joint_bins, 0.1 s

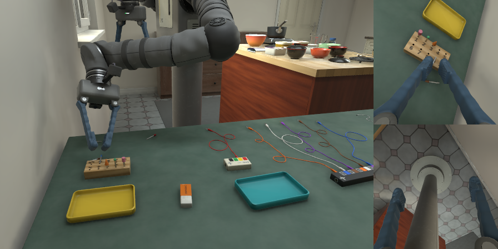R joints 109 -11 -96 102 -100 91 -148, 290 178 211, 0 0 -100, 78 -62 0, 124. L joints 35 66 -53 110 73 -129 4, 465 555 55, 14 68 -72, 96 10 27, 12. Camera 486 1138 336, -36 -85 -39, -92 39 1

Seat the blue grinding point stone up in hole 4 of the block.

128 128 128 128 128 128 128 255 128 124 121 127 122 117 120 25
